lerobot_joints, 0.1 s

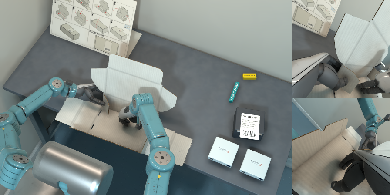R joints 90 -13 -87 36 93 -68 -53, 562 94 826, 10 -26 -96, -12 96 -27, 50, tips 15 14 125, 21 79 125, 4 79 125. L joints 53 52 -50 68 132 -49 13, 589 255 848, -12 -96 -27, -94 2 33, 19, tips 15 -33 123, 21 -67 125, 4 -67 124. Torso joints 231. Base. Camera -143 -414 2454, 44 28 -85, 51 -86 -1
{"right_j1.pos": 89.8, "right_j2.pos": -13.1, "right_j3.pos": -86.7, "right_j4.pos": 36.2, "right_j5.pos": 93.4, "right_j6.pos": -68.4, "right_j7.pos": -52.7, "right_grip.pos": 52, "right_thumb_x.pos": 15.1, "right_thumb_y.pos": 14.3, "right_thumb_z.pos": 124.5, "right_index_x.pos": 20.9, "right_index_y.pos": 78.8, "right_index_z.pos": 125.1, "right_middle_x.pos": 4.1, "right_middle_y.pos": 78.9, "right_middle_z.pos": 125.4, "left_j1.pos": 52.7, "left_j2.pos": 51.7, "left_j3.pos": -50.2, "left_j4.pos": 68.1, "left_j5.pos": 131.7, "left_j6.pos": -48.9, "left_j7.pos": 13.1, "left_grip.pos": 20, "left_thumb_x.pos": 15.1, "left_thumb_y.pos": -32.8, "left_thumb_z.pos": 123.0, "left_index_x.pos": 20.7, "left_index_y.pos": -66.6, "left_index_z.pos": 124.9, "left_middle_x.pos": 4.4, "left_middle_y.pos": -66.7, "left_middle_z.pos": 124.0, "t1.pos": 231.0, "forward.pos": 0.0, "left.pos": 0.0, "turn_left.pos": 0.0}

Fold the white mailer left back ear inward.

{"right_j1.pos": 88.7, "right_j2.pos": -14.7, "right_j3.pos": -88.1, "right_j4.pos": 33.1, "right_j5.pos": 92.2, "right_j6.pos": -67.9, "right_j7.pos": -53.5, "right_grip.pos": 64, "right_thumb_x.pos": 15.3, "right_thumb_y.pos": 14.4, "right_thumb_z.pos": 124.5, "right_index_x.pos": 20.2, "right_index_y.pos": 101.9, "right_index_z.pos": 124.1, "right_middle_x.pos": 4.1, "right_middle_y.pos": 79.0, "right_middle_z.pos": 125.4, "left_j1.pos": 47.3, "left_j2.pos": 51.4, "left_j3.pos": -45.5, "left_j4.pos": 71.8, "left_j5.pos": 133.7, "left_j6.pos": -44.2, "left_j7.pos": 5.1, "left_grip.pos": 20, "left_thumb_x.pos": 15.1, "left_thumb_y.pos": -31.7, "left_thumb_z.pos": 123.5, "left_index_x.pos": 20.6, "left_index_y.pos": -63.2, "left_index_z.pos": 124.3, "left_middle_x.pos": 4.4, "left_middle_y.pos": -66.2, "left_middle_z.pos": 123.9, "t1.pos": 229.9, "forward.pos": 0.0, "left.pos": 0.1, "turn_left.pos": 0.0}
